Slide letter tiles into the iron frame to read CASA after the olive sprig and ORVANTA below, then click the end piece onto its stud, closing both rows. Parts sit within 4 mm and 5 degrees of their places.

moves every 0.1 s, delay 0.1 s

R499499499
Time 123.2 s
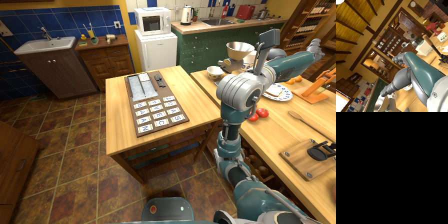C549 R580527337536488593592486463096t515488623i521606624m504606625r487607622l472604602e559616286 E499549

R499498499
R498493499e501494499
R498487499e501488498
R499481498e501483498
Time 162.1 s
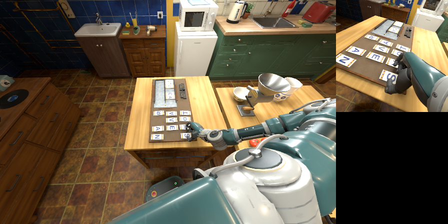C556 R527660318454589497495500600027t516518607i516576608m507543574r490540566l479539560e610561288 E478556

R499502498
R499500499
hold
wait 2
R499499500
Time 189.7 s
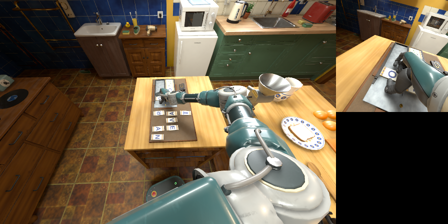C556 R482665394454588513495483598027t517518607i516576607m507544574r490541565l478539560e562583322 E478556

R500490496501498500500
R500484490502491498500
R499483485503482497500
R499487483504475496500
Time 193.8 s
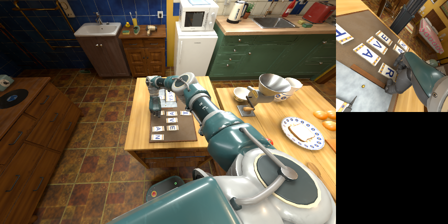C556 R483664358501600499511499401027t516518607i516576607m507544574r490540566l478539560e517575327 E478556

R499507498
R500504498
R501503497
Rt501499500
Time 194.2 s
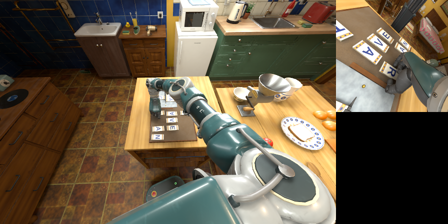C556 R483667359501600500511500401026t515519606i517575607m507544574r490540566l478539560e515578326 E478556

hold
Rt502502500i500498501
R501502498t502504500i500496501
hold
R501502499500500500500t501504500i500496501
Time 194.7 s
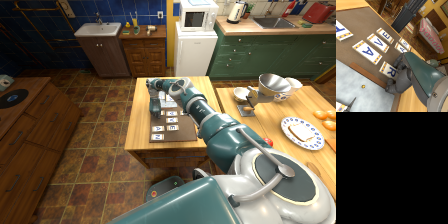C556 R483667358501600499511499401024t516520606i517574607m507544574r490540566l478539560e515578326 E478556

Ri500496501
hold
Ri501496501
Rt501503501i500495501
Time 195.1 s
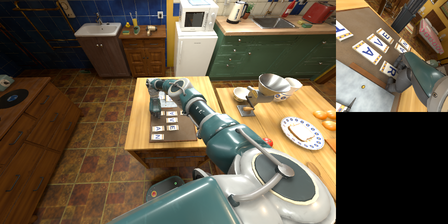C556 R483667358501600499511499401020t516523606i517573607m507544574r490540566l478539560e514579326 E478556

hold
Rt501503500
Rt500499499i500499500
Rt501502499i501496499m500500498r500500499l500500498
Rt500504498i501493498m500500497r500500497l501500497
Rt501505499m500500497
Rt501505499i501493499m500500497r500500497l501501497
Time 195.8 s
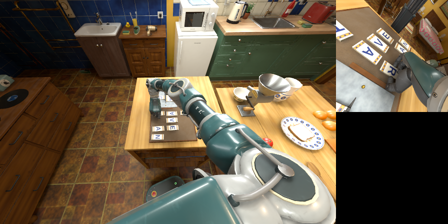C556 R483667358501600499511499401018t516525606i517571607m507544573r490540564l479539558e514579326 E478556

R501498498m500500497r500500497
R501493498m500500497l500500498
R501485499t501507498i501493498m500500497r500500497l500500498
R500478498499503500500
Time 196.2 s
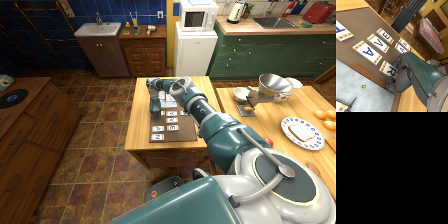C556 R483666358501600499511499401018t517524606i517570607m507544569r490540561l479540555e516577326 E478556

R500480500497513500500m500500497r500501497l500501498
R500486502494523500500
R501492503492530501500m500500497r499501498l500501498
R501495503492533502500
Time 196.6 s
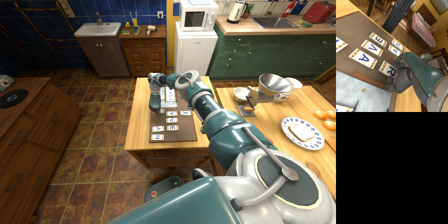C556 R483659359501600494493495400017t517524607i517570607m507544566r491541558l479540553e521573329 E478556

R501496503492533503500
R501496503492533505500m500501498r500501499l500501499
R501496503493533506500
R501496503494533506500
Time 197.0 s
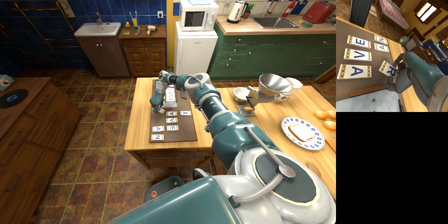C556 R483657361492598484447482417018t517524607i517570607m507544563r490542557l478541552e532576329 E478556

R501496503495534507500
R501496503496534507500e550497493
R501496503497534507500
R500497503499534506500
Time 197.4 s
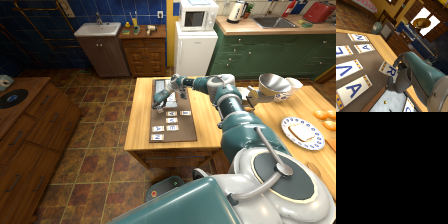C556 R482656363475596484416470454018t517524607i517570607m507545562r490542556l478542551e553575328 E478556

R501498503500534505500
R501498503500534504500
R500499503501534503500
R499500504502535501500
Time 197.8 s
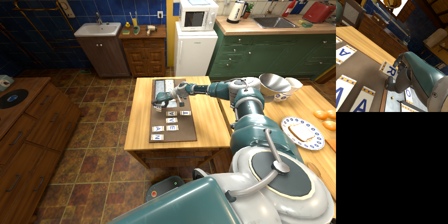C556 R482655366465593496407465496018t517524607i517570607m507545562r490542556l478542551e571574322 E478556

R499501504501535499500
R499501504500534497500
R499502504498534495500
R499502505496533494500
